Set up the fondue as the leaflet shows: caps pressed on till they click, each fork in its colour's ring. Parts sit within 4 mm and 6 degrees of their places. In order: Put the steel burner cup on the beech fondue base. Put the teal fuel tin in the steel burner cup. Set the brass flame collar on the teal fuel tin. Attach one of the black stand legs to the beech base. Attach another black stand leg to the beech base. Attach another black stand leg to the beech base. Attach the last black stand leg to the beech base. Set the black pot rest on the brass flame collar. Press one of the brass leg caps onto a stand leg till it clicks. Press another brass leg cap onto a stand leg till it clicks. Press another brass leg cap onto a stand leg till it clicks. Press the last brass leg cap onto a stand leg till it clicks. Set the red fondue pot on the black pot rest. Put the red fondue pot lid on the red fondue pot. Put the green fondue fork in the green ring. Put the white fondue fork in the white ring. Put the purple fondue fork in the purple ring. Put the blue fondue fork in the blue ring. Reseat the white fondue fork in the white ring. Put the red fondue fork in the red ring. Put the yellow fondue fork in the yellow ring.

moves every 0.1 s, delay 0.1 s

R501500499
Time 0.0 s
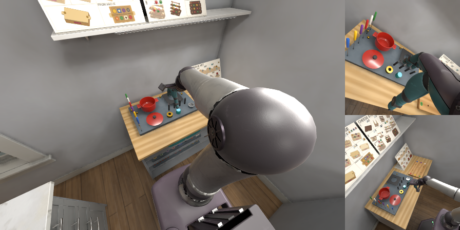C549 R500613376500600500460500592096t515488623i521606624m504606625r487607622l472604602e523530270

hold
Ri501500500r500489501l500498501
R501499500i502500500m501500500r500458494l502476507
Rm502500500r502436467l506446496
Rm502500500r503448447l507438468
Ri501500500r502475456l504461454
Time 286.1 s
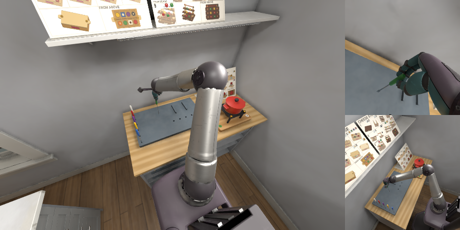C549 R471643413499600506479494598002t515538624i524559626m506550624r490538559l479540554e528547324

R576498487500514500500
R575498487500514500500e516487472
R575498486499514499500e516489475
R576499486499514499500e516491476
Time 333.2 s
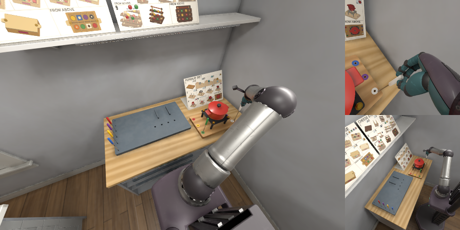C549 R631651406506600504566493574000t514538623i525558626m506549624r490538559l478540552e574560313

hold
hold
hold
R499501500
R498502502
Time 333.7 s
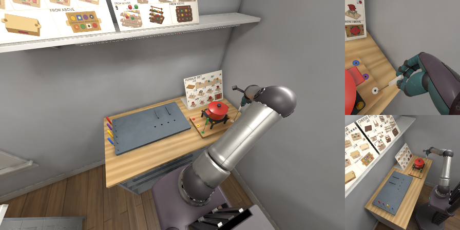C549 R630651406506600504566493574000t514538623i525558626m506549624r490538559l478540552e574560313

R497504503
R497504504
R496504504
R497504503e501504503
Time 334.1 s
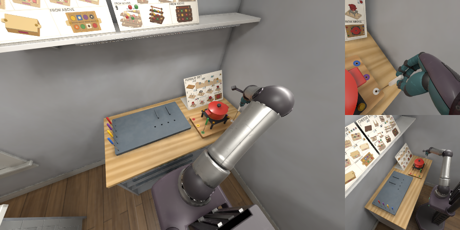C549 R630653408506600504566493574000t514538623i525558626m506549624r490538559l478540552e573560314

R497505501e502504502
R498505500
R499505499
R499499499
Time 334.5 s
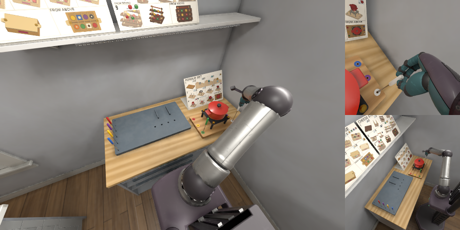C549 R629654409506600504566493574000t514539623i525558626m506549624r490538559l478540552e574561315

hold
hold
hold
R498498499i499495499
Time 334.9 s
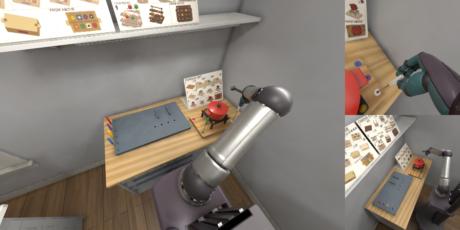C549 R629654409505600504567493574000t514539623i525559626m506549624r490538559l478540552e574561315

hold
hold
R498495500i498494498
R499490499
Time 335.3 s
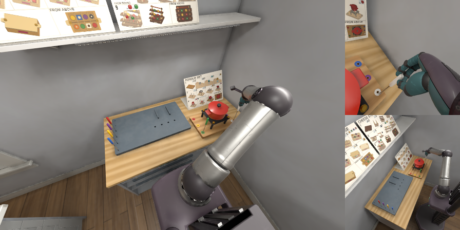C549 R629653409506600504566493574000t514539623i526559626m506549624r490538559l478540552e573561315

R499490499
hold
hold
hold
